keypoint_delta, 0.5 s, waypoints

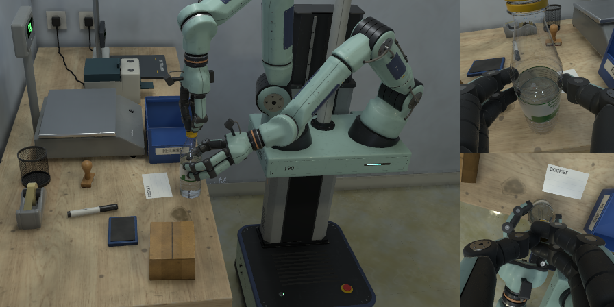R -56 733 1331, 0 100 -2, -38 2 93, 0, tips 0 -7 173, 15 0 172, -15 2 172. L -60 858 1335, -92 39 -11, -11 3 99, 53, tips 0 40 176, 15 -35 178, -15 -36 178. Camera 965, 3 52 85, 100 -6 0

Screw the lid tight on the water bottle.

R497496502521500471484500541t500472503i500531505m500526505 L501500500501499483498500513t500479495i500517496m500520494
